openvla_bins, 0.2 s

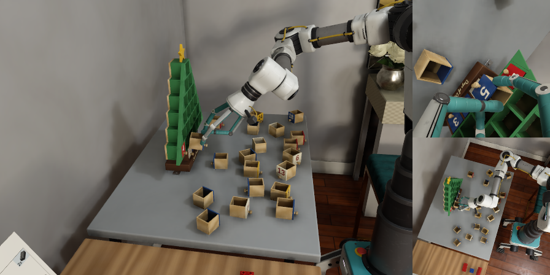R 3 8 1144, -61 68 42, -79 -56 -25, 44, tips 0 30 179, 25 12 201, -25 13 201. Camera 653, -5 -88 -47

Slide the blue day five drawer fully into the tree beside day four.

126 130 133 128 125 128 43 128 128 128 128 128 128 128 128 128
